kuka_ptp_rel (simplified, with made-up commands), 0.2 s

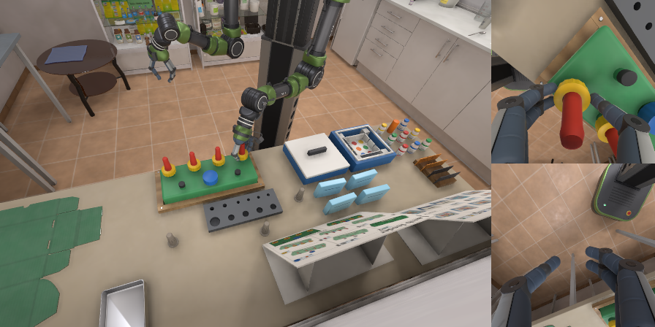R joints 20 -6 128 -29 -92 -141, 396 -391 212, 0 0 -100, -37 93 0, 37, tips 0 -28 146, 12 27 147, -12 26 147. L joints -15 1 101 -9 -62 -167, 523 117 98, 0 0 -100, 100 -5 0, 47, tips 0 32 145, 12 -32 147, -12 -33 147. Torso joints 773. Base. Camera 1076 427 814, -56 -29 -78, -51 86 4

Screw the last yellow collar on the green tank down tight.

R: PTP_REL {A1 0.01, A2 0.03, A3 -0.05, A4 0.01, A5 0.01, A6 0.00}
R: GRIP(37.6)
L: PTP_REL {A1 -2.15, A2 0.67, A3 -0.86, A4 -9.43, A5 -2.79, A6 14.33}
L: GRIP(52.2)
L: SET_thumb({thumb_x 0.0, thumb_y 1.7, thumb_z 0.0})
L: SET_index({index_x 0.0, index_y -1.6, index_z 0.0})
L: SET_middle({middle_x 0.0, middle_y -1.7, middle_z 0.0})
